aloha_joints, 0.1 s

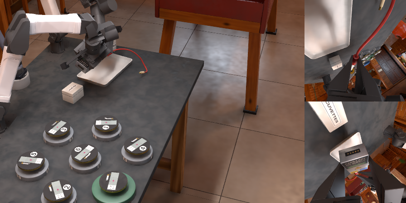R joints 37 24 77 67 51 -21, 308 7 140, -25 60 -76, -81 29 51, 57. L joints 15 -15 128 34 56 -94, 367 159 118, 29 -65 -70, 78 -26 57, 12. Camera 906 -1489 1115, -17 79 -59, 98 22 1
[0.257, -0.261, 2.235, 0.599, 0.982, -1.636, 0.17, 0.647, 0.418, 1.342, 1.174, 0.884, -0.366, 0.76]

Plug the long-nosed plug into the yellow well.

[0.257, -0.261, 2.235, 0.599, 0.982, -1.636, 0.03, 0.647, 0.418, 1.342, 1.174, 0.884, -0.366, 0.62]
